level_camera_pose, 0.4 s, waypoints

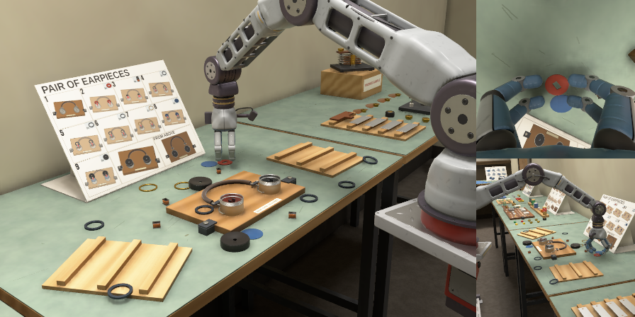R -46 504 1407, 0 100 0, 2 0 -100, 35, tips 18 -26 130, 18 25 130, -18 25 130, -18 -25 130. Camera 1336, -1 34 94, 100 2 0
R488626602500600500502500400035t500500500i500500500m500500500r500500500

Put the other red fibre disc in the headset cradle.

R487627601500600500502500400035t500501500
